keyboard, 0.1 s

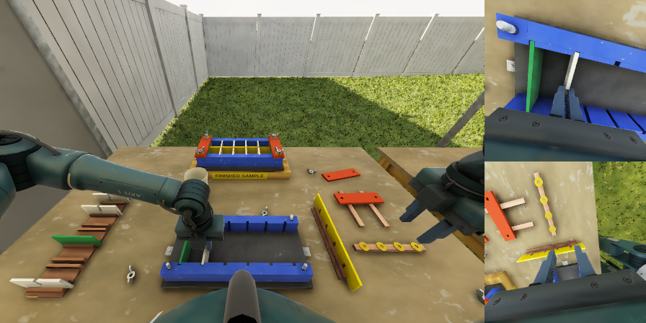R 367 317 182, 0 100 1, 0 1 -100, 36. L -102 472 216, 0 100 0, 100 -1 -2, 5. Base. Head 0 38. Camera 534, 0 62 79, 100 0 0

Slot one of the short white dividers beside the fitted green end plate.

L> z12
